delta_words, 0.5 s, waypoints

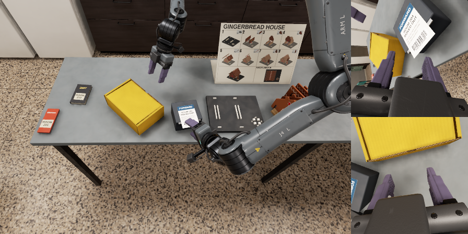R -66 663 660, -28 93 -25, -68 0 74, 62. L 87 696 410, -39 56 73, 41 82 -41, 52. Base. Camera 1678, 3 83 55, 100 -3 0

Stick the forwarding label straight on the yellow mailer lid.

R away 1 L right 10 down 7 away 2 tipnear 4 cw 21 tipleft 7
